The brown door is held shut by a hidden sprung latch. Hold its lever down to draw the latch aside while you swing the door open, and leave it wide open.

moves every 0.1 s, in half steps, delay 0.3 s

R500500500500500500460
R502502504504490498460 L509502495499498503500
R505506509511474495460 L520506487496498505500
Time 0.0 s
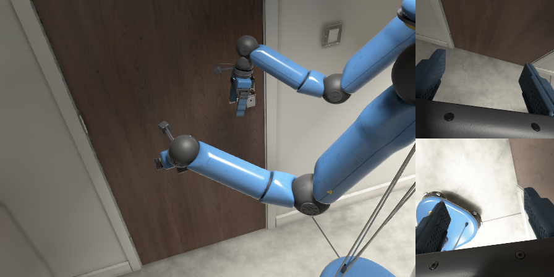C538 R504677519478598496483500598094e585651493 L452675450472570566593502537094e542658391

R507510514516458492460 L534512478495496507500
R509512518521448489500 L545516470494494510500
R512514523524440485500 L556520464492494511500
R514514527525434483500 L565522460490494512500
R517512529524428481500 L571524454489492513500
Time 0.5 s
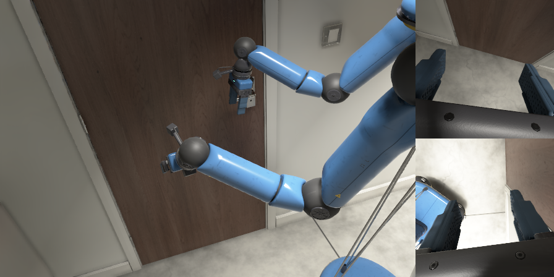C538 R505679521483599500460493591056e585650493 L458677447468570563592507539094e548661389

R518512531525426478500 L576524452487492514500
R520512535526426476500 L582526449487492514500
R521510536525424474500 L584526445487492514500
R521508536525424474500 L586526444486492512500
R521506536524424472500 L586524444486492512500
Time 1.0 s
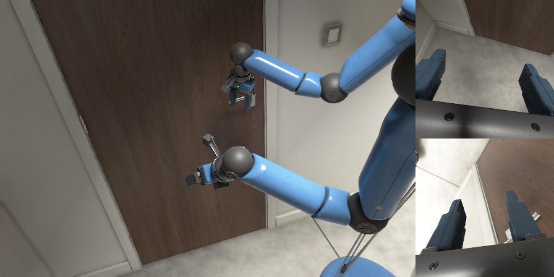C538 R509683529496598517411489544052e583649493 L477683435455572553587523544094e572668382

R519506537526424471500 L583522444486492512500
R519506537526424471500 L582522444485494510500
R517504538525424469500 L579520448487494509500
R517502536524426468500 L574518451488496508500
R515502533524428468500 L567516454488496508500
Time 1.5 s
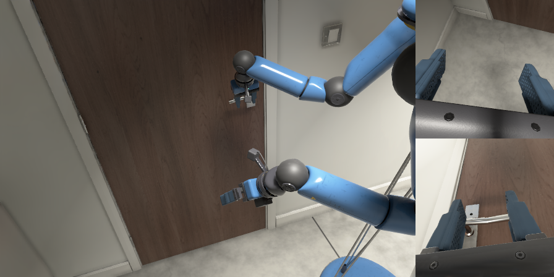C538 R515685539501592540405512473052e586652491 L501690419443572539580539546094e605665371

R512502532525428469500 L558514459490496507500
R511500530525428469500 L548512466491498505500
R509500527525432469500 L536508475493498504500
R507500521525436469500 L523504484
R505500518523440470500 L508502494498500501500
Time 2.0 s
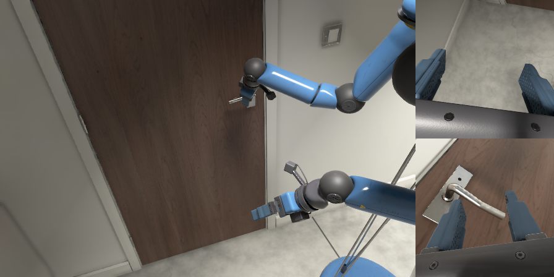C538 R519686549492581558452548427052e595658488 L519695406436571529575549544094e630653361

R504500516520450474500
R502500512517458480500
R501500506511472487500 L500500500
hold
hold
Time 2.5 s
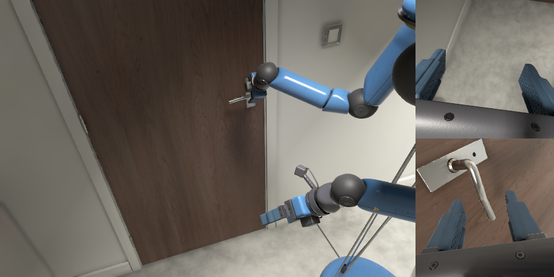C538 R521686555478572566510569428052e605662486 L523695403434571527574552543094e636648358

R498502501500500500500
R488510508498496505500
R474518520497490511500
R457534535496482518500 L500500500
R446548544494476523500
